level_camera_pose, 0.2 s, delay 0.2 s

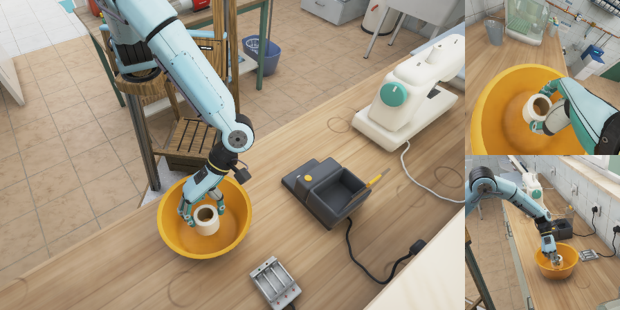R -82 643 321, 9 97 -25, -94 0 -34, 59, tips 15 9 124, 24 82 125, 7 82 126, -10 41 59, -21 41 53. Camera 723, -1 78 63, 100 2 0
R480661330509597475406500466059t500500500i500500500m500500500r500500500l500500500

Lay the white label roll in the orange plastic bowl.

R480668330508597477406500466044t500504500i500497500m500498499
